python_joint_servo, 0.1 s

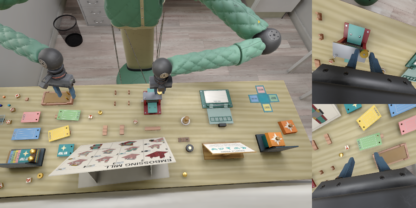R joints 70 72 -80 134 -118 82 71, 605 -342 953, 30 -6 -95, -14 -99 2, 59. L joints 76 48 -90 128 -105 87 -97, 574 129 906, 1 0 -100, -4 100 0, 32. Torso joints 696. Base. Camera 1026 57 1722, -42 5 -91, 5 100 4
right.servo_j([1.214, 1.261, -1.388, 2.331, -2.066, 1.434, 1.233])
right.gripper.move(0.059)
left.servo_j([1.326, 0.829, -1.579, 2.237, -1.832, 1.524, -1.685])
left.gripper.move(0.032)
torso.move(0.696)
base.move(0.000, 0.000, 0.000)

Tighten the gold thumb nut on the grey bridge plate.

left.servo_j([1.287, 0.827, -1.536, 2.235, -1.841, 1.555, -1.213])
